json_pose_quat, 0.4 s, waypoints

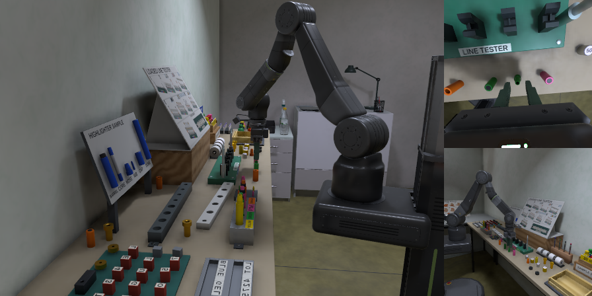R 457 -290 56, 0 0 -100, 25 -97 0, 31. Base. Camera 54 1136 437, 35 -91 -23, -93 -36 0
{"arm": {"position": [0.457, -0.290, 0.056], "rotation": [0.001, 0.992, 0.124, 0.000], "gripper": 0.031}, "base": [0.000, 0.000, 0.000]}

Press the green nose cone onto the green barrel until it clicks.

{"arm": {"position": [0.457, -0.289, 0.027]}}
